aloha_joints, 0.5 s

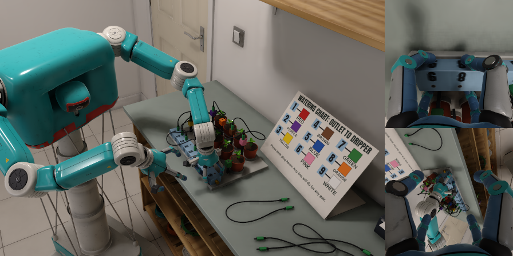R joints 60 24 -31 76 75 -80 -133, 564 -35 248, 14 63 -77, -99 7 -12, 100, tips 0 -57 124, 57 0 123, 0 57 123, -57 0 123. L joints 64 32 -73 64 68 -79 66, 545 223 32, 4 12 -99, -94 -34 -8, 59, tips 0 33 121, 36 0 122, 0 -39 123, -42 0 123. Torso joints 526. Base. Camera 1094 -652 1003, -47 66 -59, 81 58 0
[1.114, 0.558, -1.271, 1.122, 1.185, -1.371, 1.158, 0.47, 0.000, 0.033, 0.121, 0.036, 0.000, 0.122, 0.000, -0.039, 0.123, -0.042, 0.000, 0.123, 1.051, 0.417, -0.548, 1.333, 1.303, -1.393, -2.316, 0.79, 0.000, -0.057, 0.124, 0.057, 0.000, 0.123, 0.000, 0.057, 0.123, -0.057, 0.000, 0.123, 0.526, 0.000, 0.000, 0.000]

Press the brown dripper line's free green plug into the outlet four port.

[1.150, 0.443, -1.263, 1.007, 1.183, -1.373, 1.176, 0.35, 0.000, 0.018, 0.117, 0.008, 0.000, 0.112, 0.000, -0.006, 0.111, -0.008, 0.000, 0.112, 1.048, 0.419, -0.545, 1.331, 1.306, -1.393, -2.321, 0.80, 0.000, -0.057, 0.124, 0.057, 0.000, 0.123, 0.000, 0.057, 0.123, -0.057, 0.000, 0.123, 0.526, 0.000, 0.000, 0.000]
